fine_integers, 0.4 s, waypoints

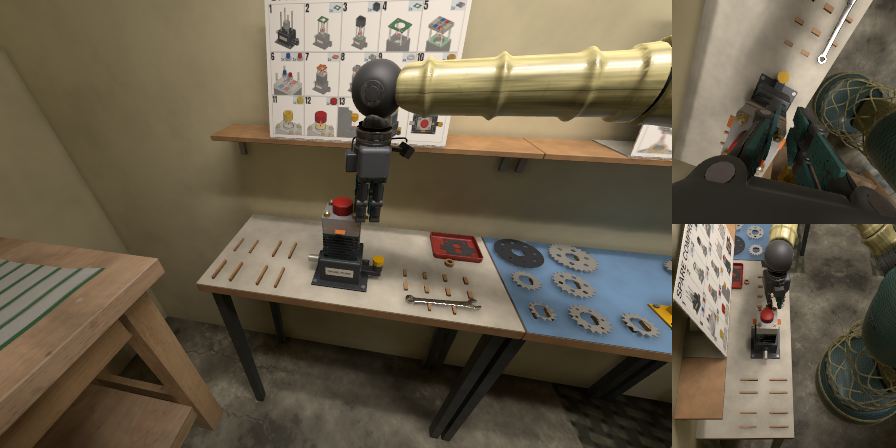R 605 -55 221, 1 1 -100, -100 -3 -1, 19. Camera 138 1 509, 82 2 -57, 2 -100 0
60463,-5518,22114,-22500,21744,22,1934

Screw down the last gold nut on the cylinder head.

59860,-5302,21914,-19211,24741,44,38
